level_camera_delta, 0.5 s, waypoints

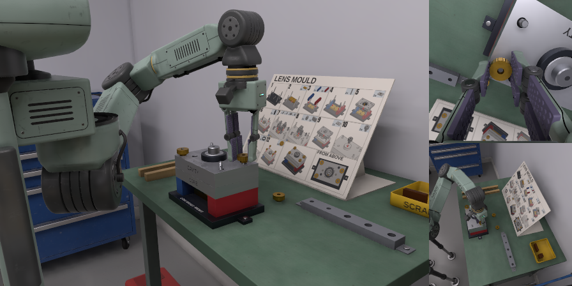R 53 202 721, 0 100 0, -84 0 54, 26. Base. Camera 1188, -1 24 97, 100 4 0

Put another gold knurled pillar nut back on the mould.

R501501500500637500492 B500500500
